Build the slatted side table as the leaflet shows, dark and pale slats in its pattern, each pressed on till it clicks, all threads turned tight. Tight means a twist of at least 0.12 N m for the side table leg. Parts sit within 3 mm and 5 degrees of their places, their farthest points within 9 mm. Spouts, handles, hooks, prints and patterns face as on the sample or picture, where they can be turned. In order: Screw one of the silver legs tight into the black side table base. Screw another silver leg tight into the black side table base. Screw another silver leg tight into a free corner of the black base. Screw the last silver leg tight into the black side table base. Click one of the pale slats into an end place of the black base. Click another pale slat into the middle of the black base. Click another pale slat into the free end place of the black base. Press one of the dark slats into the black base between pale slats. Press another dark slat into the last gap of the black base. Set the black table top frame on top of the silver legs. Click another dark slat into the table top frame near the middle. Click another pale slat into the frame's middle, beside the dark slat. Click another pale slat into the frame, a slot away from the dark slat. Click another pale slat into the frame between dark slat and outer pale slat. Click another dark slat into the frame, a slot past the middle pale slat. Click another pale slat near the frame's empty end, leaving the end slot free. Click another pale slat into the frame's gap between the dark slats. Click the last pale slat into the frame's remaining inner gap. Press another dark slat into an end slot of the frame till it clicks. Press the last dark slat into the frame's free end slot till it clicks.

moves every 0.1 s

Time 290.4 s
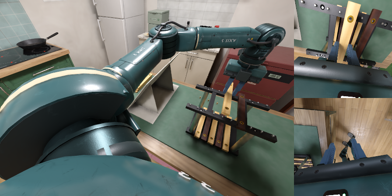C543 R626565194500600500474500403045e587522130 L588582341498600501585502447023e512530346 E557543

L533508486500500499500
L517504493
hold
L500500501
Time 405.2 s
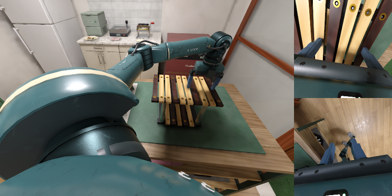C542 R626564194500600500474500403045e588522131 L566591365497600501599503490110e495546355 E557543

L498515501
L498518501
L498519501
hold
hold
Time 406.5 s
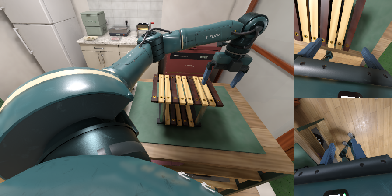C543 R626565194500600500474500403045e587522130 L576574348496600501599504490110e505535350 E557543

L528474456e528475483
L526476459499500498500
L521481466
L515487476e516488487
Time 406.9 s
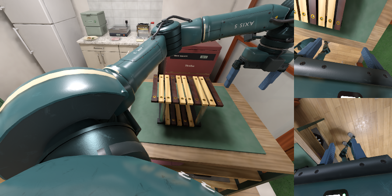C543 R626564194500600500474500403045e587522130 L587564331499600501599501490110e516527343 E557543

L508493488
hold
L500500500
hold
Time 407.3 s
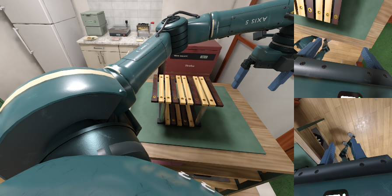C543 R626564194500600500474500403045e587522130 L589562327499600501599501490110e518524341 E557543

hold
hold
hold
hold
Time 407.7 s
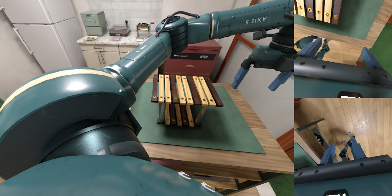C543 R626564194500600500474500403045e587522130 L589562327499600500599501490110e518524341 E557543

hold
hold
hold
hold
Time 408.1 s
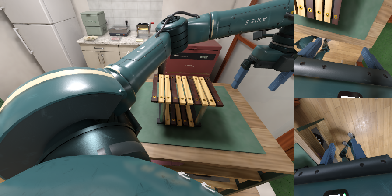C543 R626564194500600500474500403045e587522130 L589562327499600500599501490110e518524341 E557543

done
